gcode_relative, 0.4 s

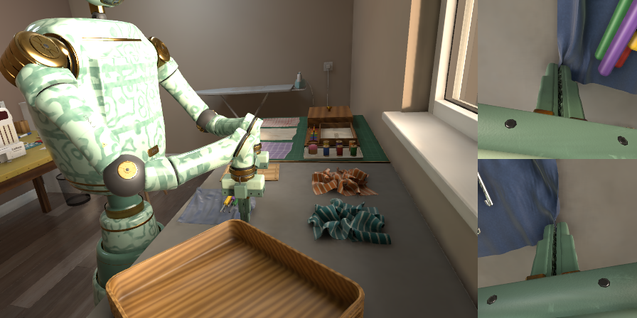R 445 -61 19, -2 -1 -100, 100 6 -2, 2. L 418 147 17, -2 0 -100, -100 -9 2, 2. Base. Camera 670 -792 454, -28 90 -33, 96 27 -8

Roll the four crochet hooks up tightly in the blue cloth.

T1 G91 G1 X-11.0 Y-0.2 Z24.2 A0.2 B-0.6 C-0.5 S0.0
T2 G91 G1 X-6.1 Y0.2 Z16.2 A0.2 B-0.6 C-0.8 S4.9
